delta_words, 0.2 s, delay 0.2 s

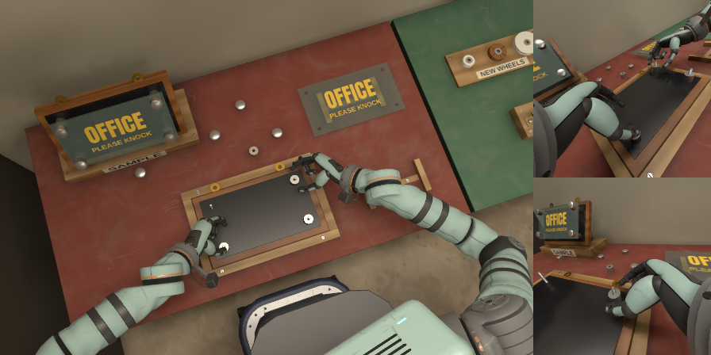R 89 1116 265, -74 62 -26, -32 2 95, 26, tips 13 13 104, 13 66 106, 6 37 59. L -78 1094 127, 50 86 1, -1 1 -100, 27, tips 13 -12 104, 13 -67 106, 6 -36 59. Base. Camera 1163, 1 97 23, 100 -2 0

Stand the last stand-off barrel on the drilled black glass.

R right 10 up 18 away 4 tipaway 0 open 1t500499500i500501500m500500503 L right 14 up 7 away 87 ccw 4 open 2t500502500i500499500m500500503 B500500500
